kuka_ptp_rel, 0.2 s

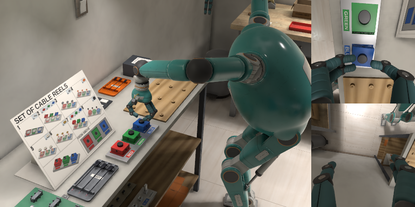R joints -61 99 115 97 110 -115 -75, 334 -508 275, 0 0 -100, 0 100 0, 126, tips 0 -75 146, 12 74 147, -12 74 147. L joints 139 92 -121 107 -78 72 23, 487 380 61, 2 6 -100, 98 -21 1, 29, tips 0 24 129, 12 -23 130, -12 -23 130. Torso joints 374. Base. Camera 58 1808 1058, 21 -82 -53, -97 -25 0

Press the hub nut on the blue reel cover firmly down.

R: PTP_REL {A1 -0.02, A2 0.02, A3 -0.03, A4 -0.06, A5 -0.02, A6 0.02, A7 -0.05}
L: PTP_REL {A1 -1.03, A2 -0.36, A3 -0.25, A4 0.49, A5 -1.26, A6 -1.15, A7 0.45}
L: GRIP(29.1)
